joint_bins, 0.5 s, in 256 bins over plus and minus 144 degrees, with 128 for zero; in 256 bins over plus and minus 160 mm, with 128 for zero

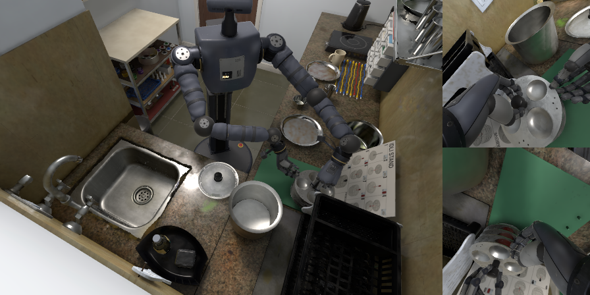R joints 64 -1 -87 72 34 -56 -131, 622 176 116, 81 55 -21, -17 -12 -98, 0, tips 15 40 124, 21 55 125, 4 55 125, -13 55 121, -28 53 109. L joints 63 28 -42 52 75 -72 -45, 699 232 149, 0 0 -100, -59 81 0, 23, tips 16 -27 124, 27 -64 125, 3 -65 125, -10 -43 56, -22 -42 51. Torso joints 770. Base. Camera 1012 -303 1028, -56 16 -81, 26 96 1

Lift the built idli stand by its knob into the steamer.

126 135 129 142 127 121 136 37 128 122 129 128 133 128 128 133 128 128 133 128 128 136 128 126 130 128 134 123 131 141 2 130 129 130 128 124 130 128 130 127 128 128 128 128 128 128 128 128 128 128
